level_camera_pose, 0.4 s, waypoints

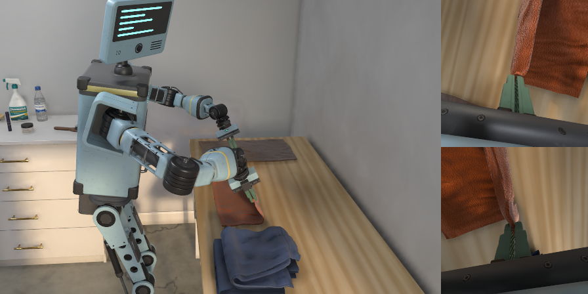R 138 832 1491, 40 90 18, 90 -43 10, 4. L 87 833 1965, 42 84 -34, -90 42 -9, 3. Base. Camera 1772, 1 38 92, 100 -1 0
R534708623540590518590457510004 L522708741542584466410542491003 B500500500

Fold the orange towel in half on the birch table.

R525713622553583519583445510000 L513713741553578467416553491003
